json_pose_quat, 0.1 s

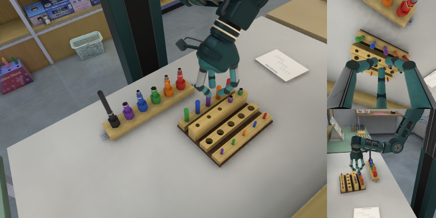R 469 -96 120, 0 -1 -100, 6 100 -1, 21, tips 0 -19 152, 16 9 152, -16 9 153. Camera 746 -411 546, -56 31 -77, 59 80 -11
{"arm": {"position": [0.469, -0.096, 0.120], "rotation": [0.001, -0.032, -0.999, 0.003], "gripper": 0.021, "thumb": [0.000, -0.019, 0.152], "index": [0.016, 0.009, 0.152], "middle": [-0.016, 0.009, 0.153]}}

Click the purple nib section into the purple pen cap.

{"arm": {"position": [0.487, -0.060, 0.107], "rotation": [0.001, -0.033, -0.999, -0.001], "index": [0.017, 0.010, 0.153], "middle": [-0.016, 0.010, 0.152]}}
